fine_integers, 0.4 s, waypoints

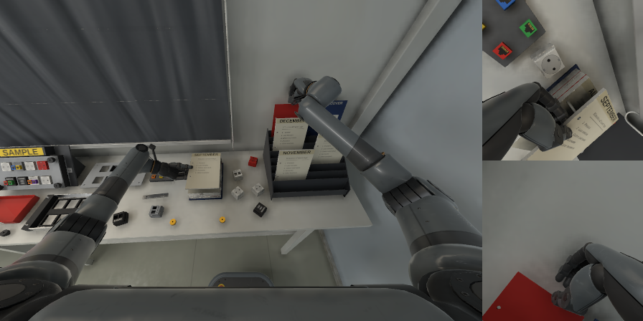R 772 -225 357, 46 3 -89, 89 3 46, 15, tips 17 31 124, 25 63 125, 6 62 125, -14 63 121. L 593 243 97, 8 -100 4, -12 3 99, 0, tips 17 -37 123, 24 -54 125, 6 -53 124, -13 -50 121. Base. Head 0 50. Camera 127 0 722, 64 0 -77, 0 -100 0
77197,-22507,35742,19218,19962,4984,1545,1688,3067,12368,2493,6277,12479,560,6247,12492,-1397,6259,12104,59338,24340,9651,15355,-290,1510,0,1718,-3727,12309,2408,-5375,12456,560,-5269,12374,-1283,-4990,12079,0,0,0,-16,8803

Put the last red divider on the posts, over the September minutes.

77319,-22604,35221,19216,19958,4988,1604,1699,2997,12373,2484,6283,12477,560,6241,12495,-1425,6260,12101,59354,24342,9306,15362,-289,1514,0,2169,-6891,10762,2303,-3514,11549,560,-4863,12177,-1286,-4437,11817,4,0,0,-24,8804
